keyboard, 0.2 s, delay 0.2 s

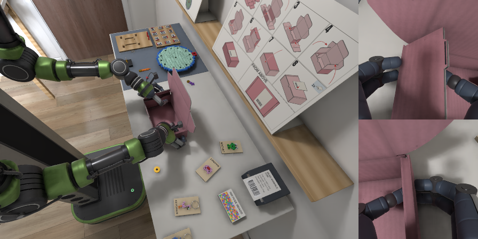R 37 708 338, 61 77 17, 32 -5 -95, 4, tips 0 -19 128, 12 2 127, -12 2 129. L -46 655 528, 69 70 17, 38 -16 -91, 47, tips 0 32 129, 12 -31 131, -12 -34 132. Base. Camera 723, 3 85 53, 100 -3 0

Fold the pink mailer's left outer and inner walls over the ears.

R> x3 L> a6 r22 s2 k7 e2 j3 x2 middle 0 1 1
